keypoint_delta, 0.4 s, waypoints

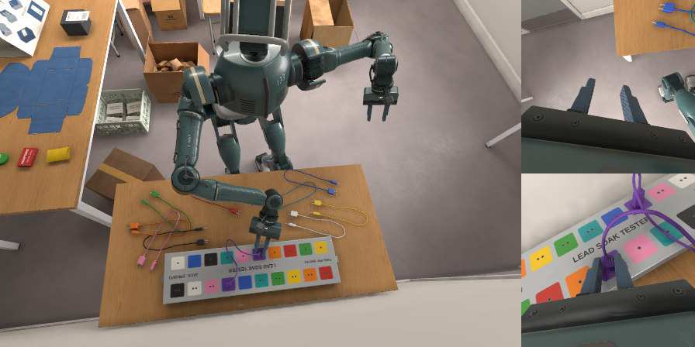R 38 974 119, -19 61 -77, -97 0 24, 21. L 481 788 597, 25 93 -28, -93 31 20, 42. Base. Camera 1045, 4 91 41, 100 -4 0

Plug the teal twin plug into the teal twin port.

R500498504504500499496500501 L500501499 B500500500
